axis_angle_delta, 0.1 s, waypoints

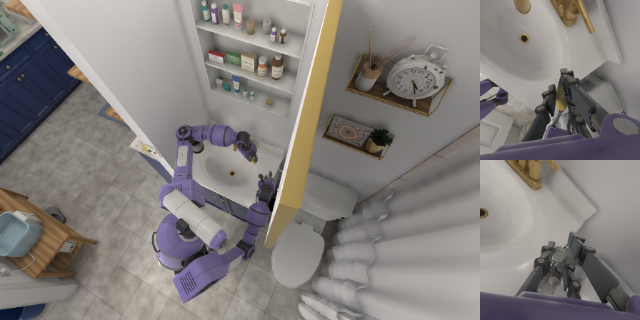R 569 267 949, 38 63 -68, 93 -25 28, 23. L 489 383 1070, 17 -6 -98, 93 35 13, 16. Camera 291 -248 2448, 8 42 -90, 95 -30 -6

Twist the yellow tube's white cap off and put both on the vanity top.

right position: 1.2 1.9 -1.3; rotation: -0.30 0.68 -0.67 9.1; gripper: 1.2
left position: 0.0 0.0 0.0; rotation: 0.17 0.00 -0.99 0.3; gripper: 1.1
